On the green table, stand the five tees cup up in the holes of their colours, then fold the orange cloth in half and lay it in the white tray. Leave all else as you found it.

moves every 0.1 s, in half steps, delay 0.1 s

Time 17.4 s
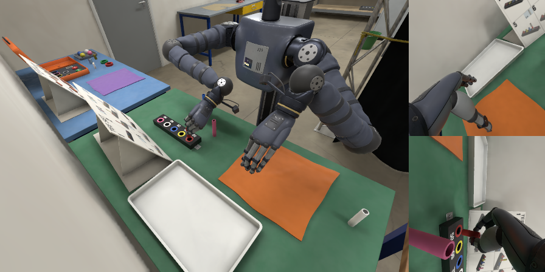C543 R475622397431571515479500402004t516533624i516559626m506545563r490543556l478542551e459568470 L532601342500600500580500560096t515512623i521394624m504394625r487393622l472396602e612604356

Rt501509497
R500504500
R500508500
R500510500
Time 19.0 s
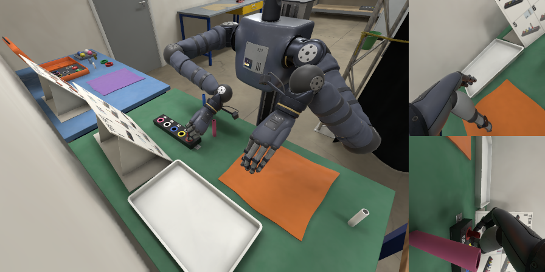C543 R475631397431571515479500402004t517533624i516559626m506545562r490543556l478542551e459572469 L532601342500600500580500560096t515512623i521394624m504394625r487393622l472396602e612605356

Re502502499
R500500500
hold
hold
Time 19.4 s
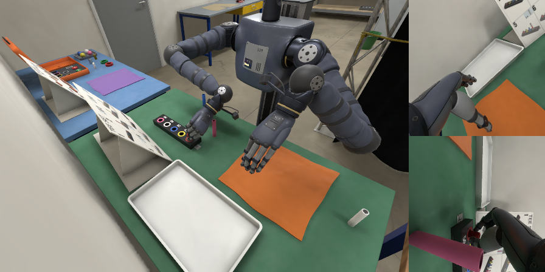C543 R475631397431571515479500402004t517533624i516559626m506545562r490543556l478542551e459573469 L532601342500600500580500560096t515512623i521394624m504394625r487393622l472396602e612605356

Rt500506499i501495499
Rt500501500i500499500
Rt500499500i500501500
Rt500497500i500502500
Rt500496499i499503499
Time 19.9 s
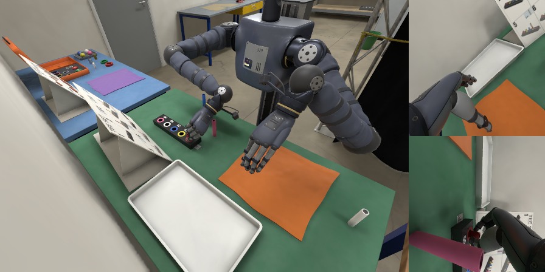C543 R475631397431571515479500402007t516531624i515561626m507545563r490543556l478542551e459573469 L532601342500600500580500560096t515512623i521394624m504394625r487393622l472396602e612605356

Rt500494500i499507500m500500502r500499501l500499501
Rt499491500i499511499r500499502
Ri500508500m500499507r500498506l501498505
Rt499496500m500499504r500499504l501499504
